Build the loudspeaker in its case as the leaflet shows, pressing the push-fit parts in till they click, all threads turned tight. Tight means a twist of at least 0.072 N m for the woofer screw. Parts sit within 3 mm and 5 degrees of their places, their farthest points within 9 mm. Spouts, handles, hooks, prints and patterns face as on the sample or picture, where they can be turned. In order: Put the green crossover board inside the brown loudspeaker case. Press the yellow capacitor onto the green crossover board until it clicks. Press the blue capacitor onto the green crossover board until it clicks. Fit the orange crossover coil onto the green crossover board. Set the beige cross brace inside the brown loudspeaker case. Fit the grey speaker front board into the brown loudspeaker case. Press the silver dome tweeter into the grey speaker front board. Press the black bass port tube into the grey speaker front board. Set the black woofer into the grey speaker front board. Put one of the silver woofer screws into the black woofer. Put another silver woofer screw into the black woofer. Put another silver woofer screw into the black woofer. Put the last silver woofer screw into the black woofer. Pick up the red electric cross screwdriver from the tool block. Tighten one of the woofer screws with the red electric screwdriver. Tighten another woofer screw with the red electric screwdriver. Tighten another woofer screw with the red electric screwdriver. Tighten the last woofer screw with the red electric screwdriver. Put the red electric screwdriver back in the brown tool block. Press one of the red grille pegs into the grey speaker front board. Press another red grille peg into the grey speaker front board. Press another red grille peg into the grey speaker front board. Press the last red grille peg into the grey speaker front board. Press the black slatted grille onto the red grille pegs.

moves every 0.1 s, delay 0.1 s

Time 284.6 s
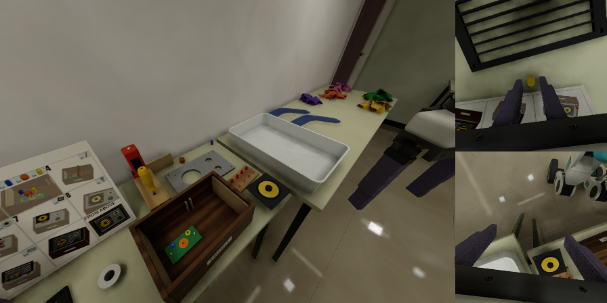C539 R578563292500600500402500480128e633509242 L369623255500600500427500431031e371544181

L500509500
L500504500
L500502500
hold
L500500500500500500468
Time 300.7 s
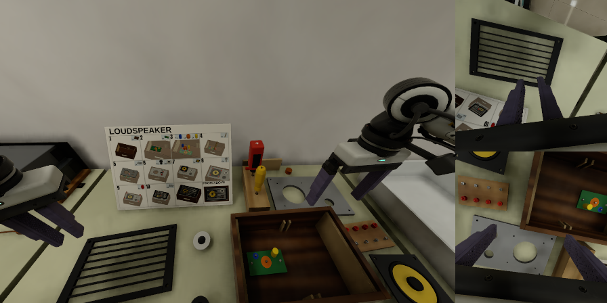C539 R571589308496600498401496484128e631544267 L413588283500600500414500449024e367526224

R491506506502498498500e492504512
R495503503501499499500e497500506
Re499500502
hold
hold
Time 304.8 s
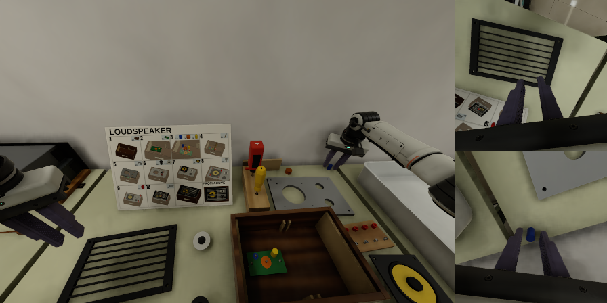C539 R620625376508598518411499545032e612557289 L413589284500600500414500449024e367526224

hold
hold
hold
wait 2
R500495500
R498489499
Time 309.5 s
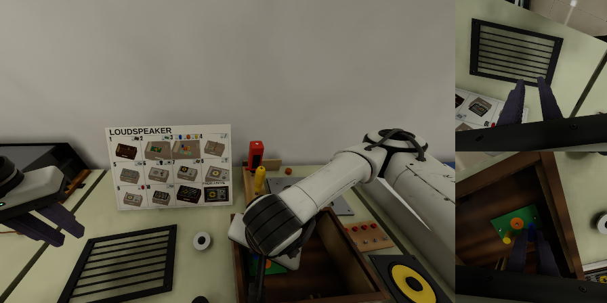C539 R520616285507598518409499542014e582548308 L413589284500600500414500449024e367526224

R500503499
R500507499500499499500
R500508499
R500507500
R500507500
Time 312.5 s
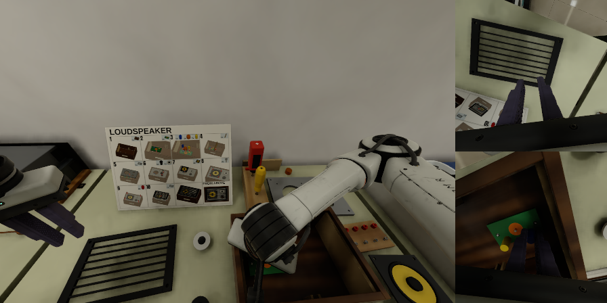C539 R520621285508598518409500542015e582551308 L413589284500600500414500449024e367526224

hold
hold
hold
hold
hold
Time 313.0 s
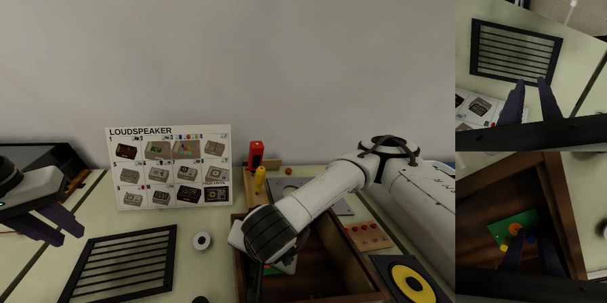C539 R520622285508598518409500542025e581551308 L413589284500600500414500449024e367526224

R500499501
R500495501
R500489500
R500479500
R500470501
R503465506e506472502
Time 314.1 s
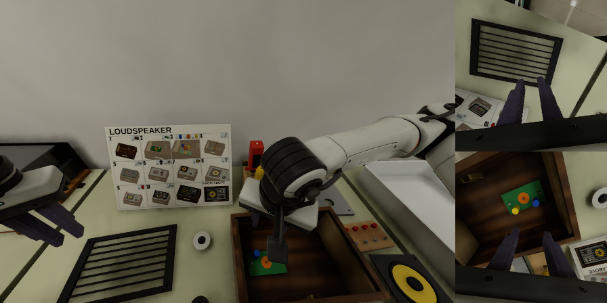C539 R526598296507599516409500542045e592533305 L413588283500600500414500449024e367525224

R527493545497500501500
R527494545498501501500
R527495545498501501500
R527497545498500501500
R526500545498500501500
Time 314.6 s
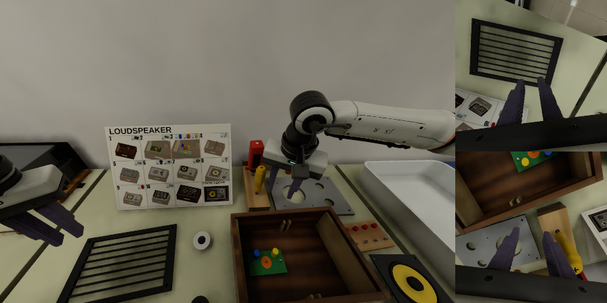C539 R541594320504599509410500543045e609534295 L413588284500600500414500449024e367525224

R526504545498501500500
R526509545498501500500
R526512545499500501500e498502502
R526514544499500501500e495502504
R525514544498500501500e490504508
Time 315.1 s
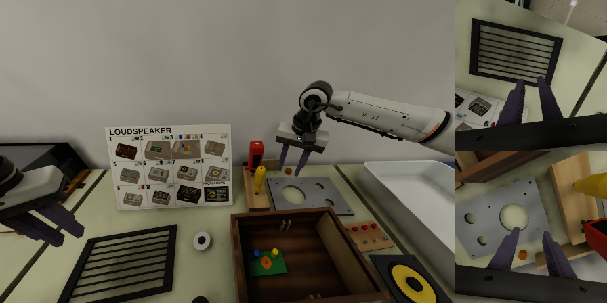C539 R555599345502600504410500544045e611536293 L413589284500600500414500449024e367526224

R524516543498500500500e486505511
R523517541499500500500
R520521534499500500500
R515525527
R509525518500500500500
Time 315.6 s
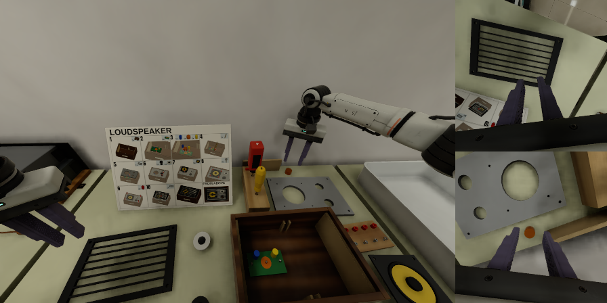C539 R568608366500600500410501544045e604539299 L413589284500600500414500449024e367526224

R504523510
R501518504
R500513501
R499506500
R499502500
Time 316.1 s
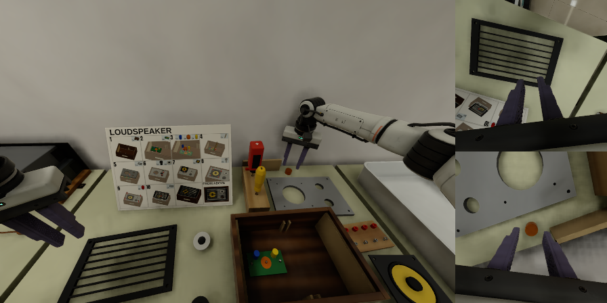C539 R570618369500600500410501544045e600543301 L413589284500600500414500449024e367526224

hold
hold
R500505500
R500511500
R500517500500501501500
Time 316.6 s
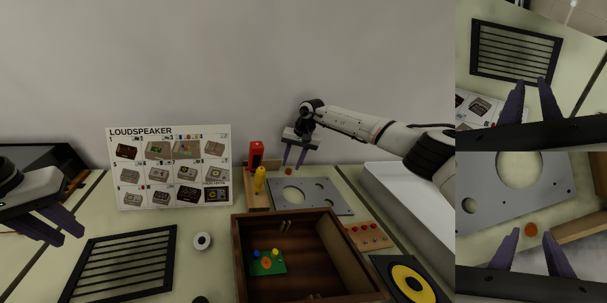C539 R570619369501600500410501544045e600544301 L413589284500600500414500449024e367526224

R500519500
R500515500
R500509500
R500504501
hold
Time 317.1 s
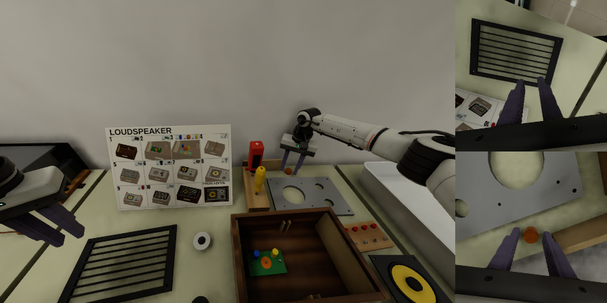C539 R570627369500600500411500545045e599547301 L413589284500600500414500449024e367526224

hold
R500500499500500500460
R500500499500500500460
R500500500500500500460
hold
R500500500500500500460
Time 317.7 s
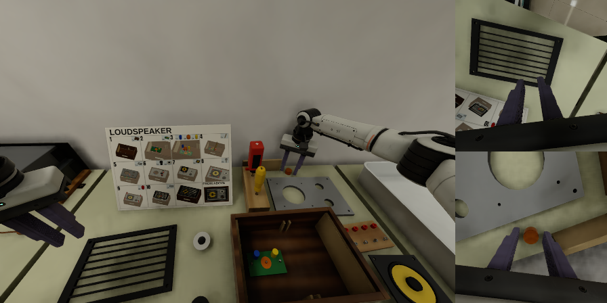C539 R570627369500600500411500545043e599547301 L413589284500600500414500449024e367526224

R500500500500500500490
R500500500500500500490
R500500500500500500490
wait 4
R500495500
R499489498500501500500
R496482493500504500500
R493478486500508500500
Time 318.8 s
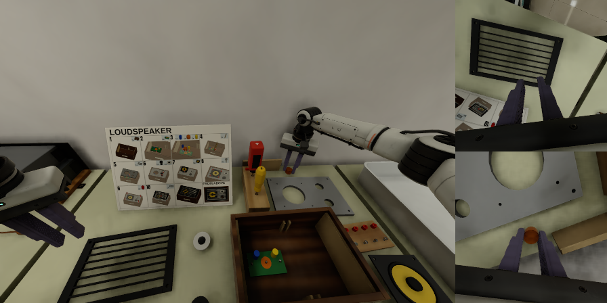C539 R570625369500600500411500546026e600546301 L413589284500600500414500449024e367526224

R489475476500513500500
R485474468499517500500
R482476460499520500500
R480479455499522501500
R479480453499521501500
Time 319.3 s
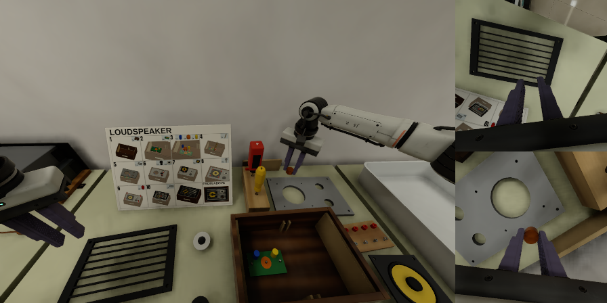C539 R563612355500600501426500567026e609541295 L413589284500600500414500449024e367526224

R479480452499519500500
R479480453499515500500e509491492
R479480453499511501500e507490494
R479481452498509501500
R479482452498508500500
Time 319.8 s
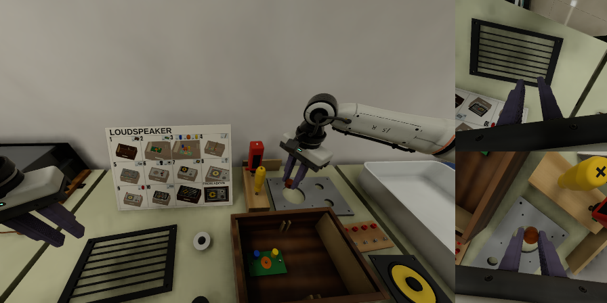C539 R552601330500600501450499587026e616537289 L413589284500600500414500449024e367526224

R479483453499507500500
R478487454499507500500
R478496456499508501500
R478506458499510501500
R477518461499511500500
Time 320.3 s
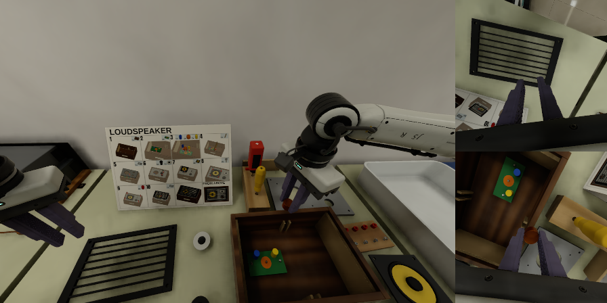C539 R541594305500600501464499593026e615535290 L413589284500600500414500449024e367526224

R477527464499511500500e479507519
R478533468499511501500
R481534472499511501500
R486531479500509501500
R490526485500506500500
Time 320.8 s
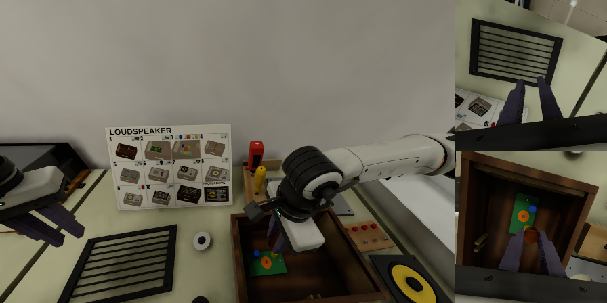C539 R530609286500600500484500599026e604541299 L413589284500600500414500449024e367526224

R494519492500504500500
R497512497
R500505499500501501500
R500501500
hold
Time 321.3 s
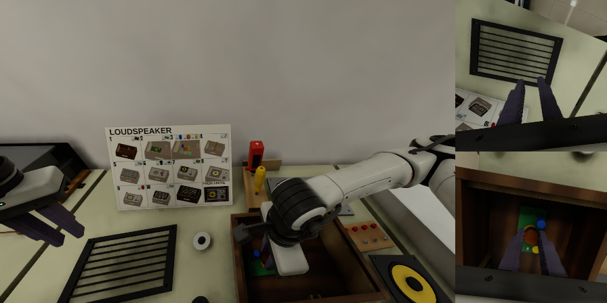C539 R527618281500600500491500600026e600547301 L413589284500600500414500449024e367526224

hold
R501502500
R501505499
R501506499
R501506499500500499500
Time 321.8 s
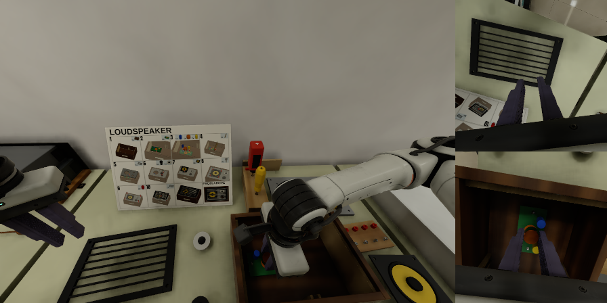C539 R527619281499600500491500600026e600547300 L413589284500600500414500449024e367526224

R501507500
R500507500
R500506500
R500506500
R500507500
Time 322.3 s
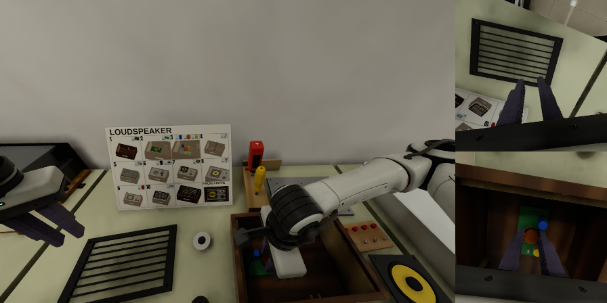C539 R527622281500600501491499600026e599549301 L413589284500600500414500449024e367526225

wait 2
R500505500
R500503500
R500504500
R500507500
R500511500
R500516500
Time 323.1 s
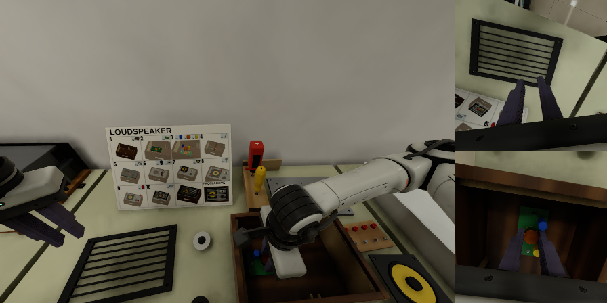C539 R527622282500600501491499600026e599549301 L413589284500600500414500449024e367526225

R500519500
R500520500
hold
R500501502500500500500
hold
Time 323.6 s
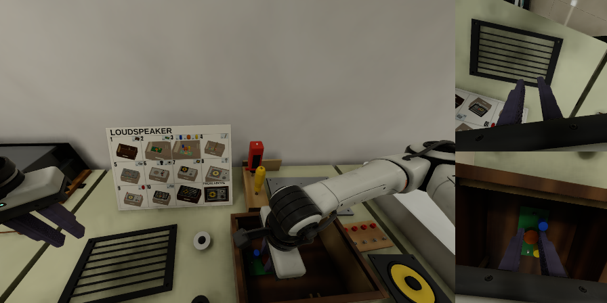C539 R527622282500600501491499600026e599550301 L413589284500600500414500449024e367526225

R500501501
hold
hold
R500499501
R500498501 L500501500
hold
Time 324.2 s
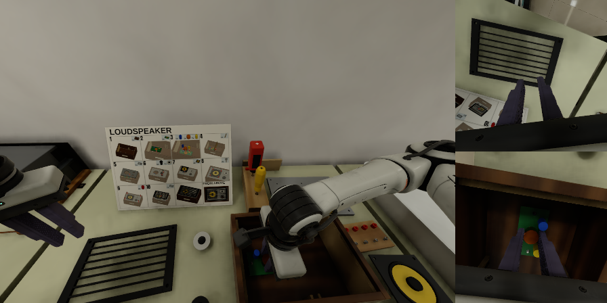C539 R527622281500600501490499600026e599549300 L413589284500600500414500449024e367526224

hold
hold
R500501501
R500502501500500500510
R500502501
hold
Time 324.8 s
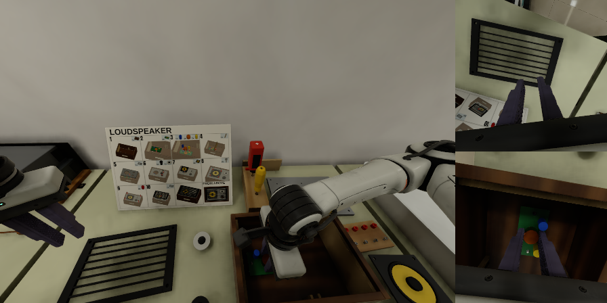C539 R527622281500600500490500600026e599550300 L413589284500600500414500449024e367526224

hold
R500500499
R500495499
R500488500
R501479502500502500500
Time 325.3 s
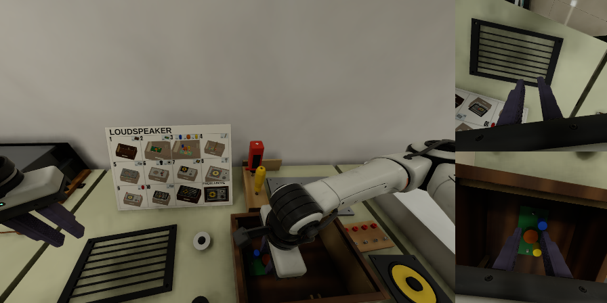C539 R527620282500600501490499600036e599549300 L413589284500600500414500449024e367526224

R501471505500505500492
R502464511499512501500
R503461517498519501500
R505462525497526502500
R506464532497532502500e515480490 Le500500500
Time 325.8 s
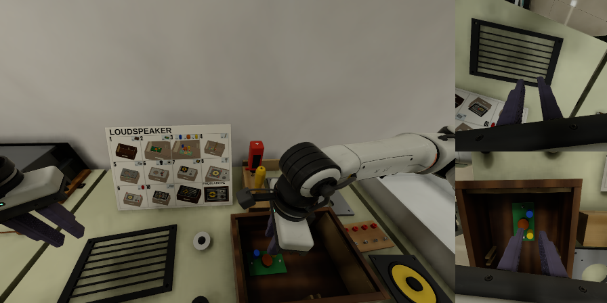C539 R528603287498600499513501599028e603541299 L413589284500600500414500449024e367526224

R506466536497536502500
R506467537497538502500
R506467537497539502500
R507467538497538503500
R507468538498538503500
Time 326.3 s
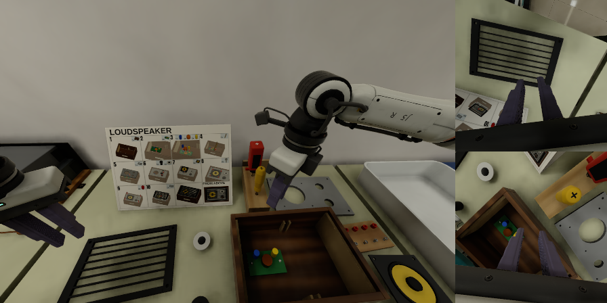C539 R531584307492600496573509567028e609532295 L413589284500600500414500449024e367526224

R507469538498538502500
R506473539498538502500
R506479539499538503500e498489500
R506487539501539503500e498491500
R507494540502539503500e499495500
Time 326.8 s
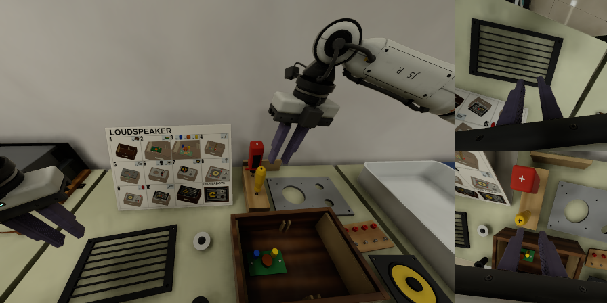C539 R535569328484599501599516501028e609527294 L413589284500600500414500449024e367526224

R508500541502538503500
R508504541503538503500
R508505540504539502500
R508505540504539502500
R509505540503538503500
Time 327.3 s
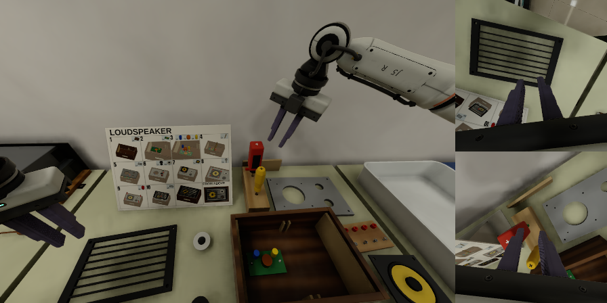C539 R539570350486598517574522436028e607526296 L413589284500600500414500449024e367526224

R510505540503538503500
R509508537503536503500
R507512532503532502500
R506519525503525502500
R504526518502517501500
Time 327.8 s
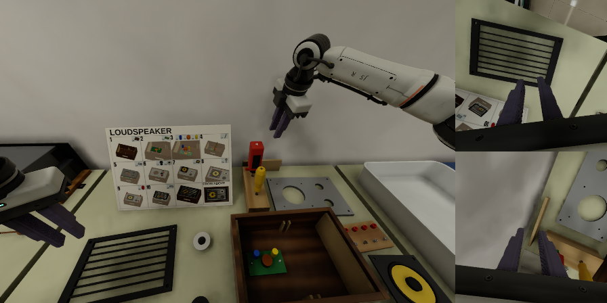C539 R544575370495596528518528406028e600526300 L413589284500600500414500449024e367526224

R503535510501510501500e499511502
R501540504e501512501
R501543501501501500500
R500542500
R500537500
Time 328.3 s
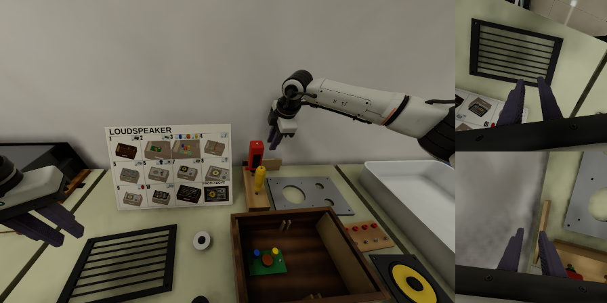C539 R545595374498596529505530405028e599532301 L413589284500600500414500449024e367526224

R500530500
R500521500
R500513499
R500506500
R500502500
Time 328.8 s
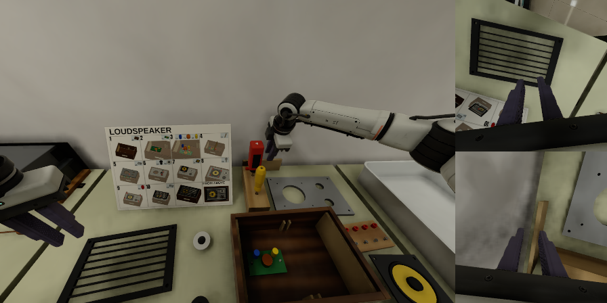C539 R545607374498595530506530405028e600538301 L413589284500600500414500449024e367526224

hold
hold
R500505499
R500511499
R500517500
R500519500
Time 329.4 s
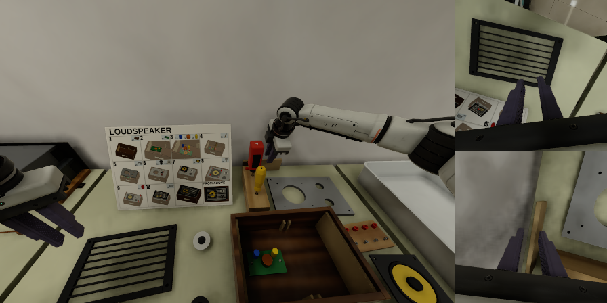C539 R545611374498595530506530405028e600540301 L413589284500600500414500449024e367526224

R500515499
R500509500
hold
hold
R499500500500500500472
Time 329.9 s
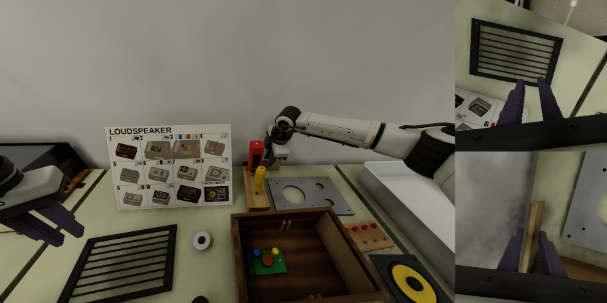C539 R545617373498595530506530405028e599542301 L413589284500600500414500449024e367526224

hold
R500500500
hold
hold
hold
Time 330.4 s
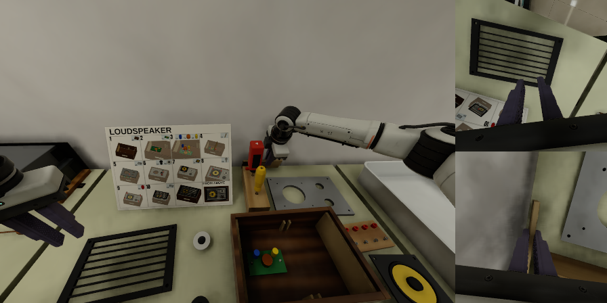C539 R545617373498596530506530405009e599542301 L413589284500600500414500449024e367526224

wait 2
R500495500
R501489499
R505481498500499500500
R511475495500498500500
R518468492500498500500
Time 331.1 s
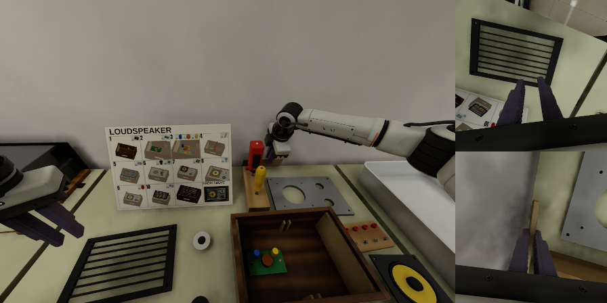C539 R545612373498595530506530405009e600541301 L413589284500600500414500449024e367526224

R524465488500497500500e522485486
R531465485499495500500e526485480
R534468482499494500500e528489476
R529472478500491500500e528492473
R520476473500487500500
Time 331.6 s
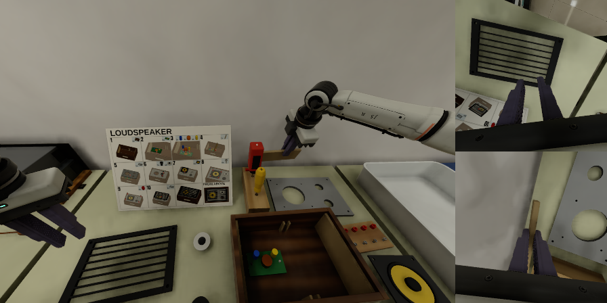C539 R560596366496596529513530405009e613535291 L413590284500600500414500449024e367526224

R508480467499481500500
R498485462499476500500
R488490456500471500500
R481493452500468500500
R477494450499468500500
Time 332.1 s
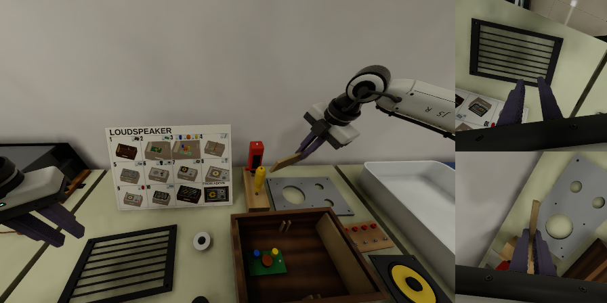C539 R563585347485595526549530418009e625533277 L413589284500600500414500449024e367526224

R475496451499469500500
R472497452499472500500
R471498453499475500500
R469499455499479500500
R469500458499482501500e495496507
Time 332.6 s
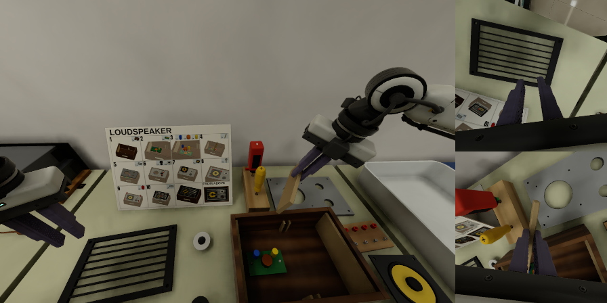C539 R549583321475596515585529455009e629534272 L413589284500600500414500449024e367526224

R473501465499485501500e495495508
R479501473499488501500
R485502481499492500500
R491501489500495500500
R496500495
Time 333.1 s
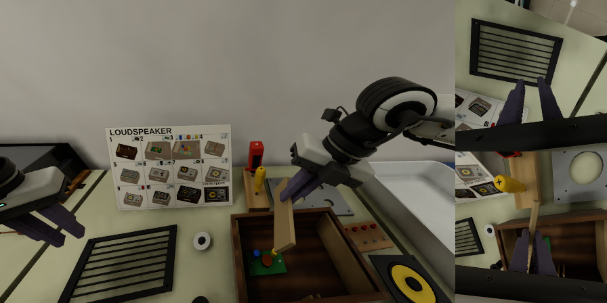C539 R536583303472596507593529478009e626532276 L413589284500600500414500449024e367526224

hold
hold
hold
B495500497
B483500489
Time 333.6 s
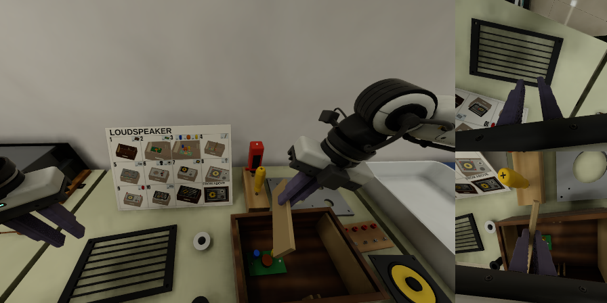C539 R535583302471596506593529480009e626532277 L413589283500600500414500449024e367526224

B469500480
B462501476
L501499499 B467501479
B482500488
hold
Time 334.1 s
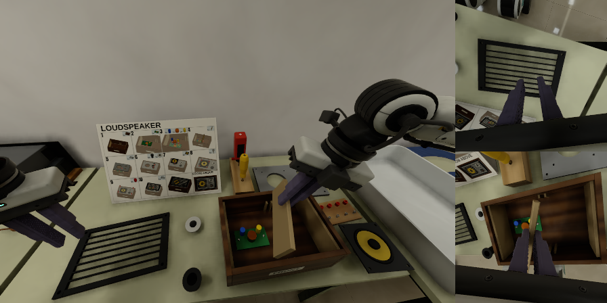C539 R535583302471595507593530480009e625532279 L413589284500600500414500449024e366526226

hold
hold
hold
hold
hold
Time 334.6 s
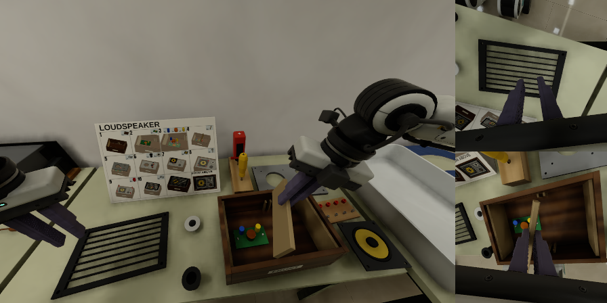C539 R535583302471596507593529480009e626532277 L413589284500600500414500449024e367526225

R500500501500498498500
R501499502499495496500
R501499504499490492500
R502500506500487489500
R502502507500485487500
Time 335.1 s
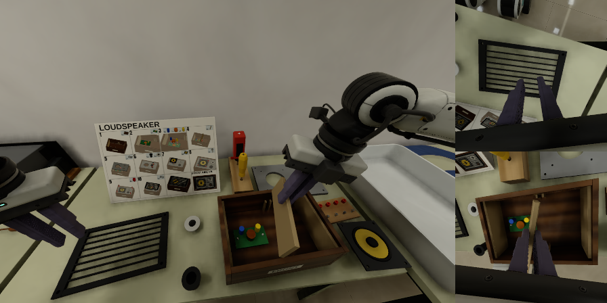C539 R536583303479598503597521490009e622531281 L413589284500600500414500449024e367526225

R503504507500484487500
R502506507500486489500
R502506506500490491500
R501506503500494495500
R500506501501497498500
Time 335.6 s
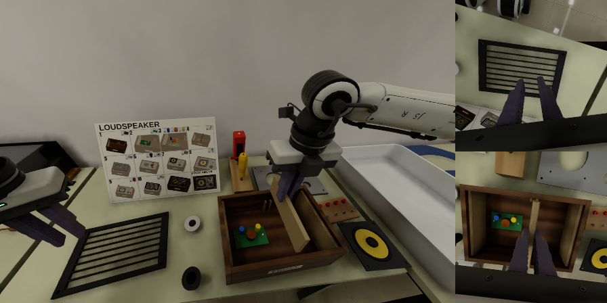C539 R537586307499600500599501514009e611529293 L413589284500600500414500449024e367526225

R501504500
hold
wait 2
R499501500
R499503499
R499505499
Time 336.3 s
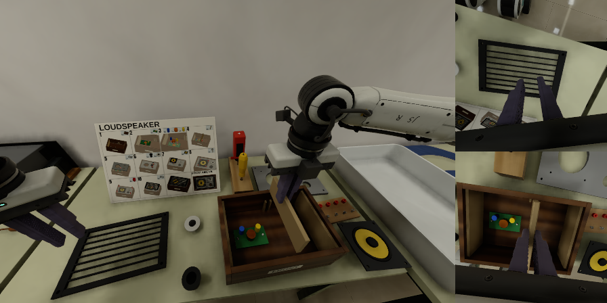C539 R537588307500600501599500515009e610529293 L413589284500600500414500449024e367526225

R500507499
R500510500499500500500
R500512500
R500512499
R500509499
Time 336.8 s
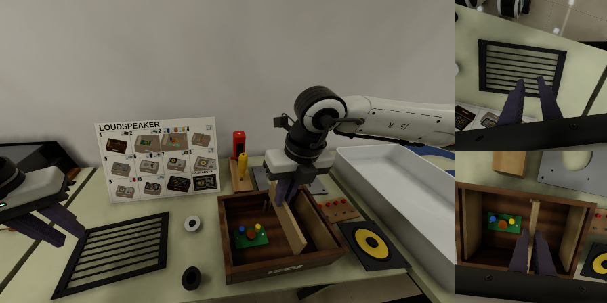C539 R537592307500600500599500515009e610531294 L413589284500600500414500449024e367526224

R500505499
hold
hold
R500506499500500500500
R500512499
